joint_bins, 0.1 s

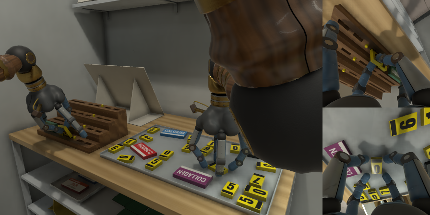R joints 75 28 -89 93 28 -94 96, 580 -344 28, -1 0 -100, 15 -99 0, 57, tips 0 -38 179, 38 0 179, 0 38 179, -39 0 178. L joints 34 -5 -30 109 3 -82 -19, 608 234 70, 38 -6 -92, -89 24 -38, 7, tips 0 13 178, 121 0 176, 0 -14 179, -127 0 173. Torso joints 541. Base. Camera -33 -386 377, 91 32 -28, 32 -95 -2

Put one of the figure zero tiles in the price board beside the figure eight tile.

128 128 128 127 127 129 128 64 128 132 128 124 128 128 128 124 128 131 128 128 125 126 126 129 118 131 133 0 128 128 128 128 128 128 128 128 128 128 128 128 128 128 128 128
